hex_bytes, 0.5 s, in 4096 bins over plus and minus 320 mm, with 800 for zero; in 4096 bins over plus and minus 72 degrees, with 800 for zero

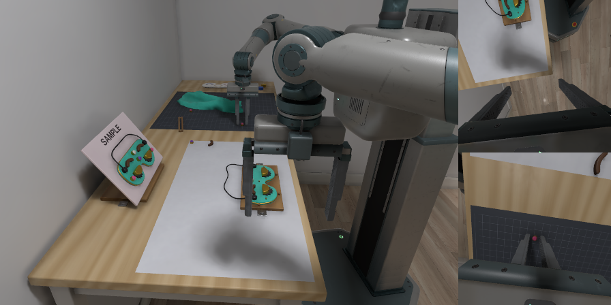R 57 498 1237, 0 100 0, -100 0 7, 27. L 103 333 420, 0 100 0, 100 0 -9, 128. Base. Camera 516, 0 47 88, 100 0 0

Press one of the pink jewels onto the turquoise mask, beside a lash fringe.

7FF80080A800800800FFF800800800800800800000800800800
